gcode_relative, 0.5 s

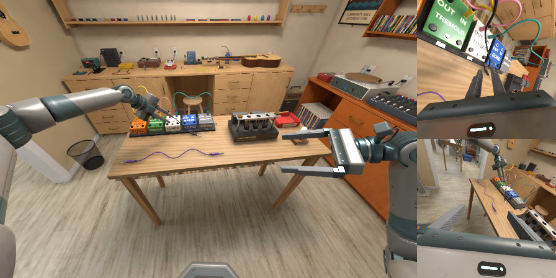R 461 -248 239, 35 84 -42, 94 -32 13, 128. L 799 239 140, 43 -51 -74, 55 -50 67, 24. Camera 139 2 578, 75 1 -67, 2 -100 0

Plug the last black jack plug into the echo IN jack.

T1 G91 G1 X0.2 Y-1.0 Z-0.3
T2 G91 G1 X12.2 Y-70.2 Z-48.8 A-1.3 B22.2 C6.1 S24.4
